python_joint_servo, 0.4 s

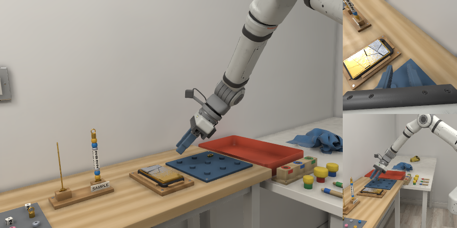R joints -3 52 85 -116 -43 -122, 729 174 70, 24 63 -74, 96 -27 8, 33. Torso joints 544. Camera -109 401 320, 96 -23 -17, -24 -97 -5
arm.servo_j([-0.054, 0.906, 1.489, -2.030, -0.759, -2.126])
arm.gripper.move(0.033)
torso.move(0.544)

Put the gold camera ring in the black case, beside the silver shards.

arm.servo_j([-0.013, 0.847, 1.652, -1.596, -0.481, -2.155])
